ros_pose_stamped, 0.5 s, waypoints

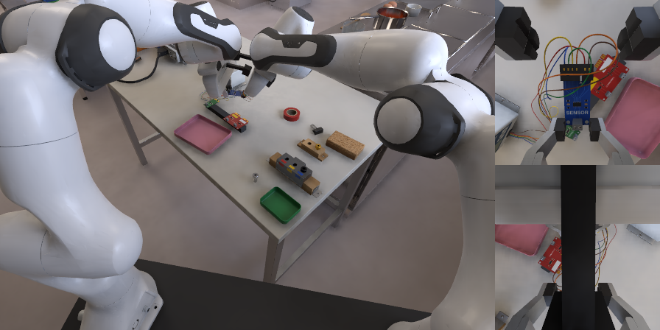R 709 148 144, 7 51 -86, 100 -7 4, 48. L 716 231 111, 3 -26 -97, -100 7 -4, 27. Camera -87 14 652, 65 12 -75, 18 -98 0
right_pose: {position: {x: 0.7085, y: 0.1482, z: 0.1435}, orientation: {x: -0.701, y: -0.662, z: -0.208, w: 0.166}}
right_gripper: {position: 0.0480}
left_pose: {position: {x: 0.7160, y: 0.2306, z: 0.1107}, orientation: {x: 0.675, y: -0.726, z: 0.104, w: 0.079}}
left_gripper: {position: 0.0269}

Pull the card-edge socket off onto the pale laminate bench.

right_pose: {position: {x: 0.7123, y: 0.1702, z: 0.1118}, orientation: {x: -0.692, y: -0.663, z: -0.224, w: 0.179}}
left_pose: {position: {x: 0.7159, y: 0.2308, z: 0.1108}, orientation: {x: 0.675, y: -0.726, z: 0.105, w: 0.079}}
left_gripper: {position: 0.0000}
